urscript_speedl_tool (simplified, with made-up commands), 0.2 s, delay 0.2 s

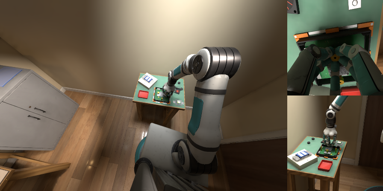R 224 783 485, 0 100 0, -96 0 -28, 12, tips 0 -14 147, 13 -5 147, 8 11 147, -8 12 147, -14 -4 146. Camera 834, 0 86 51, 100 0 0

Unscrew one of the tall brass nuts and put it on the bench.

speedl(in_tool([0.000, 0.000, 0.000, 0.01, -0.01, -1.77]), a=5)
rq_move(255)
set_thumb([0.000, -0.016, 0.006])
set_index([0.020, -0.002, 0.012])
set_middle([0.012, 0.023, 0.017])
set_ring([-0.015, 0.014, 0.013])
set_little([-0.019, -0.012, 0.012])
